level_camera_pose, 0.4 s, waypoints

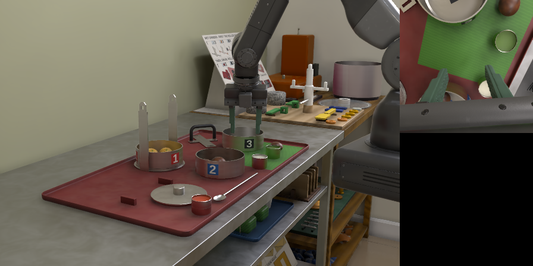R 123 309 1291, 2 99 17, 99 0 -13, 56. Base. Camera 406, 0 24 97, 100 0 0
R531577573502599517599500487056 B500500500

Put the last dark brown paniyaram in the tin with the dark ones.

R556581597497598517599500516056
